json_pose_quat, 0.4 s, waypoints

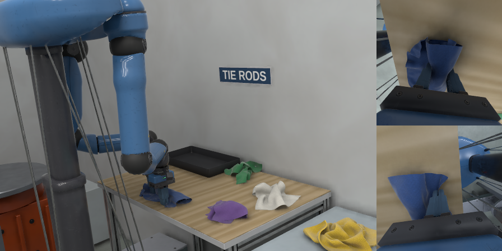R 258 -41 873, 0 0 -100, -100 2 0, 2. L 314 92 877, 0 -10 -99, 100 -2 0, 38. Base. Camera -632 -1452 1544, 58 78 -22, 79 -61 -9
{"right": {"position": [0.258, -0.041, 0.873], "rotation": [0.001, -0.700, 0.714, -0.001], "gripper": 0.002}, "left": {"position": [0.314, 0.092, 0.877], "rotation": [0.038, 0.715, 0.697, -0.036], "gripper": 0.038}, "base": [0.000, 0.000, 0.000]}

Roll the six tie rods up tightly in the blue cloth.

{"right": {"position": [0.258, -0.042, 0.877], "rotation": [-0.001, -0.700, 0.714, -0.001], "gripper": 0.004}, "left": {"rotation": [0.037, 0.716, 0.696, -0.037], "gripper": 0.032}}
